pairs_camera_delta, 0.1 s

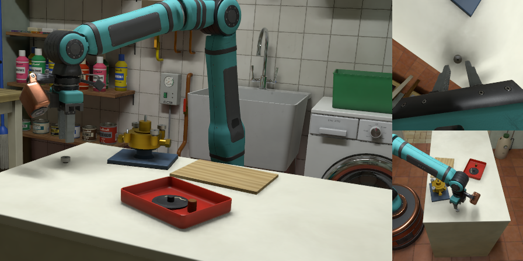R -333 14 1203, -5 98 21, 59 20 -78, 35. Camera 351, 6 -98 -21

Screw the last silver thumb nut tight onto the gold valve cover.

position x=-3 y=+26 z=+4 rotation rx=+0.8 ry=-17.2 rz=-3.3
